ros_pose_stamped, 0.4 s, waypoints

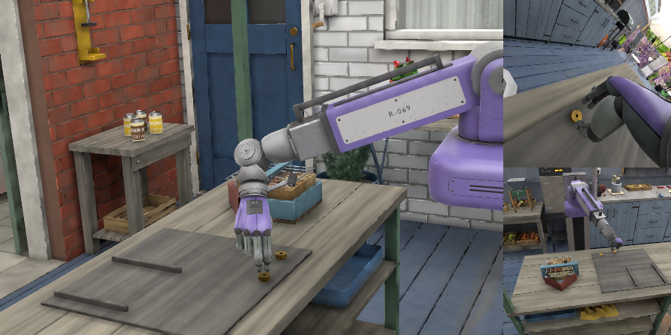R 482 227 54, 0 0 -100, -40 91 0, 33, tips 15 23 122, 23 72 123, 6 71 122, -9 31 78, -18 32 70. Base. Camera -116 1520 674, 41 -87 -28, -91 -42 -5
pose: {position: {x: 0.4817, y: 0.2271, z: 0.0544}, orientation: {x: -0.207, y: 0.978, z: 0.001, w: 0.002}}
gripper: {position: 0.0334}
thumb: {thumb_x: 0.0149, thumb_y: 0.0231, thumb_z: 0.1218}
index: {index_x: 0.0233, index_y: 0.0719, index_z: 0.1229}
middle: {middle_x: 0.0062, middle_y: 0.0711, middle_z: 0.1225}
ring: {ring_x: -0.0090, ring_y: 0.0311, ring_z: 0.0784}
little: {little_x: -0.0184, little_y: 0.0324, little_z: 0.0700}
base: {forward: 0.0000, left: 0.0000, turn_left: 0.000}

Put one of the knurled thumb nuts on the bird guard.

pose: {position: {x: 0.4817, y: 0.2258, z: 0.0201}, orientation: {x: -0.207, y: 0.978, z: 0.001, w: 0.002}}
gripper: {position: 0.0358}
thumb: {thumb_x: 0.0149, thumb_y: 0.0221, thumb_z: 0.1218}
index: {index_x: 0.0233, index_y: 0.0729, index_z: 0.1229}
middle: {middle_x: 0.0062, middle_y: 0.0731, middle_z: 0.1225}
ring: {ring_x: -0.0091, ring_y: 0.0309, ring_z: 0.0778}
little: {little_x: -0.0177, little_y: 0.0329, little_z: 0.0703}
base: {forward: -0.0001, left: 0.0003, turn_left: 0.000}
